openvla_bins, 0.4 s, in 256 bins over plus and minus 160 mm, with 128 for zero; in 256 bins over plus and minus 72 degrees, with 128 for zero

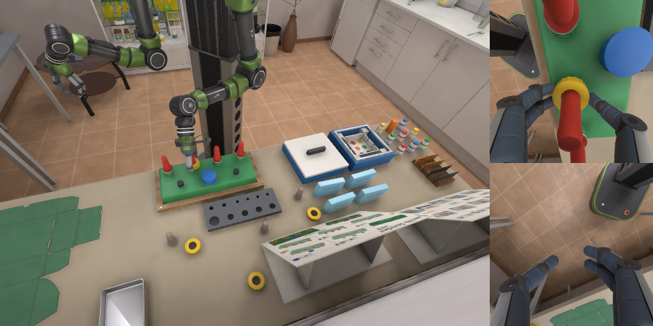R -735 -305 984, -4 63 78, 99 14 -6, 37, tips 0 -28 146, 12 27 147, -12 26 147. L -211 -2 916, -3 62 79, 9 79 -61, 44, tips 0 31 145, 12 -31 146, -12 -29 146. Base. Camera 814, 4 -63 -78

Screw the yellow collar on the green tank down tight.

128 128 128 128 128 128 76 128 128 128 128 128 128 128 128 128 128 128 127 127 148 153 59 128 128 128 128 128 128 128 128 128 128 128 128
